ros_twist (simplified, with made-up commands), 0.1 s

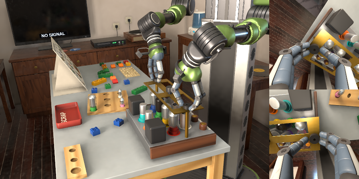R 307 -153 180, -1 -1 -100, -58 -82 1, 28, tips 0 -24 145, 12 23 146, -12 20 146. L 473 80 179, 1 1 -100, -7 -100 -1, 26, tips 0 24 145, 12 -20 147, -12 -18 146. Base. Camera 1205 448 570, -72 -58 -38, -61 79 -6

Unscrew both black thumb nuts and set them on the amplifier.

right_twist: {linear: {x: 0.004, y: -0.001, z: 0.000}, angular: {x: -0.03, y: -0.02, z: -1.24}}
right_gripper: {position: 0.027}
right_thumb: {thumb_x: 0.000, thumb_y: 0.015, thumb_z: 0.012}
right_index: {index_x: 0.000, index_y: -0.021, index_z: 0.000}
right_middle: {middle_x: 0.000, middle_y: -0.032, middle_z: -0.003}
left_twist: {linear: {x: -0.003, y: 0.000, z: 0.003}, angular: {x: -0.03, y: -0.03, z: -1.26}}
left_gripper: {position: 0.026}
left_thumb: {thumb_x: 0.000, thumb_y: -0.011, thumb_z: 0.006}
left_index: {index_x: 0.000, index_y: 0.024, index_z: 0.000}
left_middle: {middle_x: 0.000, middle_y: 0.032, middle_z: 0.000}
cmd_vel: {linear: {x: 0.000, y: 0.000}, angular: {z: 0.00}}
